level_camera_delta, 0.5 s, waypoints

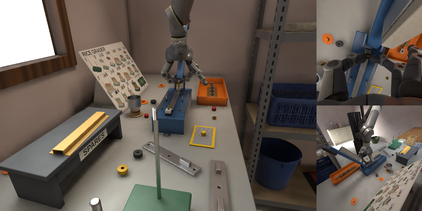R 87 249 846, 5 98 21, 100 -5 2, 7, tips 0 -20 158, 30 110 169, 0 11 160, -30 110 168. Base. Camera 356, -2 39 92, 100 4 0

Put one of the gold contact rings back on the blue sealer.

R500518501500500500493t500503498i500500500m500496498r500500500 B500500500
